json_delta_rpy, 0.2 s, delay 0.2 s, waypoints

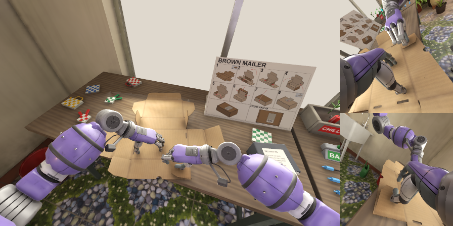R 388 -8 20, 9 45 -89, 16 87 46, 13, tips 17 28 106, 18 68 108, 6 44 74, -10 40 66. L 455 84 17, 1 -1 -100, -16 99 -1, 80, tips 15 0 125, 21 -94 125, 3 -96 125, -12 -95 122. Base. Head -1 45. Camera 160 -1 531, 71 -1 -70, -1 -100 0

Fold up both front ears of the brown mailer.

{"right": {"position": {"x": 2.0, "y": -2.0, "z": -6.0}, "rotation": {"roll": 0.3, "pitch": 0.2, "yaw": 0.1}, "grip": 0.20, "thumb": {"thumb_x": 0.3, "thumb_y": -7.3, "thumb_z": 1.6}, "index": {"index_x": -0.1, "index_y": 0.7, "index_z": 0.5}, "middle": {"middle_x": 0.0, "middle_y": 0.7, "middle_z": -0.4}, "ring": {"ring_x": 0.0, "ring_y": 0.0, "ring_z": -0.1}}, "left": {"position": {"x": -9.8, "y": 20.1, "z": 20.0}, "rotation": {"roll": 0.7, "pitch": 0.5, "yaw": 0.1}, "grip": 0.68, "thumb": {"thumb_x": 0.0, "thumb_y": -9.0, "thumb_z": -0.6}, "index": {"index_x": 0.0, "index_y": 10.0, "index_z": 0.0}, "middle": {"middle_x": 0.4, "middle_y": 8.9, "middle_z": 0.2}, "ring": {"ring_x": 0.0, "ring_y": 9.0, "ring_z": 0.0}}, "base": {"forward": -0.3, "left": -0.2, "turn_left": 0.0}}
